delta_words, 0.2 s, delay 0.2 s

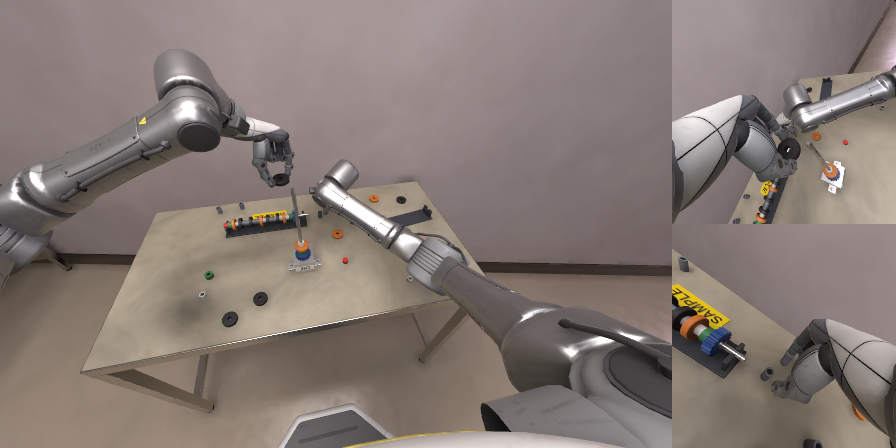R -45 594 662, -9 100 -3, -28 0 96, 16, tips 15 28 134, 16 74 135, 7 47 80, -11 44 71. L -127 313 456, 8 100 -5, -55 0 -84, 21, tips 14 -25 134, 16 -75 136, 7 -49 68, -11 -47 60. Base. Camera 1402, 0 72 70, 100 0 0

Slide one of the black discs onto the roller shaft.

R right 0 close 1t500501500i500500500m500499500r500500499 L right 23 down 1 near 15 close 15t500488497i501512497m500501500r500500500 B500500500
